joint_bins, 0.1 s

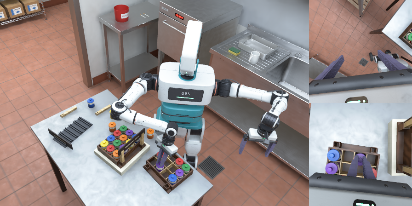R joints 94 26 -99 108 -100 91 -54, 446 -114 90, 18 -18 -97, -69 -72 0, 17. L joints 116 66 -96 98 103 -106 32, 433 378 249, 0 0 -100, -1 -100 0, 128. Torso joints 397. Base. Camera 1325 -121 1406, -72 -4 -69, -9 100 4

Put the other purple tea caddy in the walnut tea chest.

127 128 127 129 127 127 129 63 128 128 128 128 128 128 128 255 128 128 128 128
